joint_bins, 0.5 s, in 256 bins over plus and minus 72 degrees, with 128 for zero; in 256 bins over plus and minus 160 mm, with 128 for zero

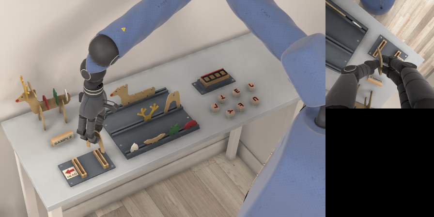R joints 119 8 -113 101 -62 26 83, 697 146 109, -3 7 -100, -19 98 8, 0, tips 0 -11 175, 15 9 177, -15 9 177. Torso joints 545. Camera -151 1002 1416, 40 -59 -70, -79 -61 5

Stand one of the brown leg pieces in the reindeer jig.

123 118 136 119 121 123 178 0 128 128 128 128 128 128 128 128 128 128
